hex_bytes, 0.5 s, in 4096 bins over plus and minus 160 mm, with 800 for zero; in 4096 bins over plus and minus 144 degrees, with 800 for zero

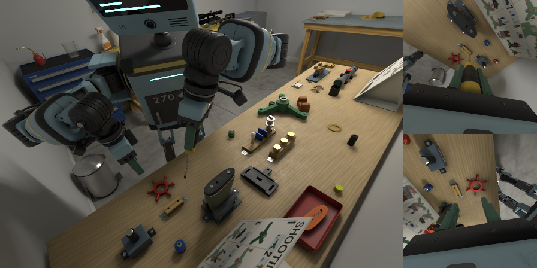R -240 412 362, 15 99 6, -59 4 81, 52. L -53 302 331, -26 96 -9, -28 -17 -95, 29. Base. Camera 619, -6 65 76, 100 9 0

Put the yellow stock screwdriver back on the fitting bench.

54C5C642C8486408AC86659273E924730789A4EFF5800800800
